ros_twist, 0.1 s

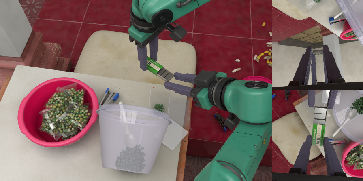R 437 -310 578, -2 2 -100, 56 83 1, 27. L 367 -263 571, 68 -47 -56, 56 83 -1, 25. Camera 367 147 1198, 12 -50 -85, -99 -16 -4

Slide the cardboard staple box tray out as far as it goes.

right_twist: {linear: {x: 0.000, y: 0.000, z: 0.000}, angular: {x: 0.00, y: 0.00, z: 0.00}}
right_gripper: {position: 0.024}
left_twist: {linear: {x: 0.000, y: 0.000, z: 0.000}, angular: {x: -0.03, y: -0.01, z: 0.00}}
left_gripper: {position: 0.040}
